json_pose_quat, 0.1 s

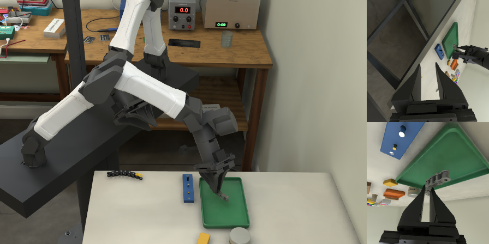R 548 -67 55, 60 -19 -78, 33 94 2, 11. L 257 8 97, 76 -11 -64, 65 12 75, 30. Camera 972 -911 1000, -43 67 -60, 82 57 5
{"right": {"position": [0.548, -0.067, 0.055], "rotation": [0.332, 0.160, 0.928, -0.044], "gripper": 0.011}, "left": {"position": [0.257, 0.008, 0.097], "rotation": [0.349, 0.618, 0.662, 0.241], "gripper": 0.030}}

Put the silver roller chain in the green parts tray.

{"right": {"position": [0.556, -0.065, 0.043], "rotation": [0.331, 0.183, 0.924, -0.053], "gripper": 0.001}, "left": {"rotation": [0.349, 0.618, 0.662, 0.242]}}
